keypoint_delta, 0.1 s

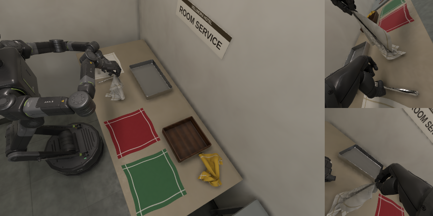R -256 815 825, 14 99 8, 86 -16 48, 0, tips 14 48 121, 21 57 126, 3 56 125, -13 51 122, -28 53 110. L -366 974 972, 0 100 0, -83 0 56, 20, tips 16 -23 106, 17 -72 108, 7 -43 74, -10 -40 66, -22 -39 60. Base. Camera 1875, 7 82 56, 100 -8 0

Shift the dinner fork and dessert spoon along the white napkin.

R521524511500500501500500500t505521489i499482493m501492496r500500500l500501500 L500500500504500498496500503t500500500i500500500m500500500r500500500l500500500 B500500500
